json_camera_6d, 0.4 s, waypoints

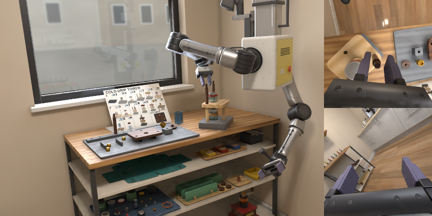R 539 320 1531, -57 16 -81, -68 46 57, 94. L 274 -152 1889, 14 94 -31, -98 9 -17, 31. Base. Camera 1344, -6 -98 -21
{"right": {"position": [0.539, 0.320, 1.531], "rotation": [-0.461, -0.874, 0.152, -0.683, 0.459, 0.568], "gripper": 0.094}, "left": {"position": [0.274, -0.152, 1.889], "rotation": [0.131, -0.325, -0.937, -0.981, 0.094, -0.170], "gripper": 0.031}, "base": [0.000, 0.000, 0.000]}

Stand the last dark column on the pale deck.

{"right": {"position": [0.539, 0.320, 1.531], "rotation": [-0.461, -0.874, 0.152, -0.683, 0.459, 0.568], "gripper": 0.094}, "left": {"position": [0.231, -0.182, 1.874], "rotation": [0.196, -0.258, -0.946, -0.967, 0.108, -0.230], "gripper": 0.036}, "base": [0.000, 0.000, 0.000]}
